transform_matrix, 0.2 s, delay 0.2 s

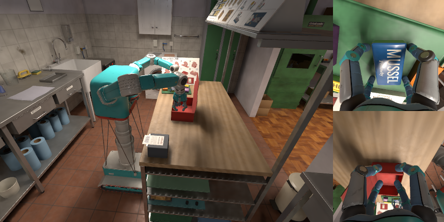R 493 -216 176, 8 25 -97, -71 70 12, 43, tips 0 -28 124, 28 0 123, 0 28 123, -28 0 123. L 418 433 19, 0 0 -100, -44 -90 0, 101, tips 0 58 123, 58 0 123, 0 -57 123, -57 0 123. Base. Camera 479 -1111 688, -7 85 -52, 100 10 3
right matrix: -0.705 -0.705 0.078 0.493 -0.671 0.698 0.249 -0.216 -0.230 0.123 -0.965 0.176; gripper: 0.043; thumb: 0.000 -0.028 0.124; index: 0.028 0.000 0.123; middle: 0.000 0.028 0.123; ring: -0.028 0.000 0.123
left matrix: 0.899 -0.438 0.003 0.418 -0.438 -0.899 -0.001 0.433 0.003 -0.001 -1.000 0.019; gripper: 0.101; thumb: 0.000 0.058 0.123; index: 0.058 0.000 0.123; middle: 0.000 -0.057 0.123; ring: -0.057 0.000 0.123
base: 0.000 0.000 0.000

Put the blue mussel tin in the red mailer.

right matrix: -0.705 -0.705 0.077 0.494 -0.671 0.698 0.249 -0.216 -0.230 0.124 -0.965 0.176; index: 0.029 0.000 0.123; middle: 0.000 0.028 0.124; ring: -0.028 0.000 0.124
left matrix: 0.899 -0.438 0.003 0.418 -0.438 -0.899 -0.001 0.433 0.004 0.000 -1.000 0.020; gripper: 0.067; thumb: 0.000 0.053 0.123; index: 0.040 0.000 0.123; middle: 0.000 -0.041 0.123; ring: -0.041 0.000 0.123
